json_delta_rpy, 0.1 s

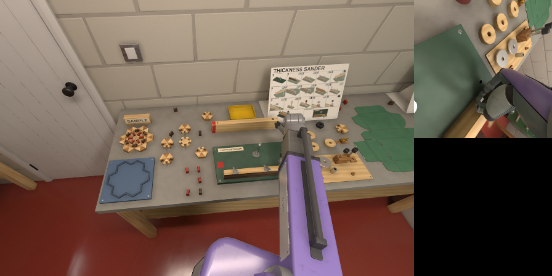R 553 10 48, -56 26 -79, 31 -82 -49, 0, tips 15 35 121, 16 62 122, 6 33 78, -8 29 70, -17 30 62. Base. Camera 27 196 829, 57 20 -80, 33 -94 0

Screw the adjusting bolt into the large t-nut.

{"arm": {"position": {"x": -0.1, "y": 1.4, "z": -0.4}, "rotation": {"roll": -8.2, "pitch": -3.5, "yaw": 0.0}, "thumb": {"thumb_x": -0.1, "thumb_y": -1.1, "thumb_z": 1.0}, "index": {"index_x": -0.3, "index_y": 1.0, "index_z": 1.0}, "middle": {"middle_x": -1.0, "middle_y": 0.9, "middle_z": -0.2}, "little": {"little_x": -0.8, "little_y": 1.3, "little_z": 0.4}}}
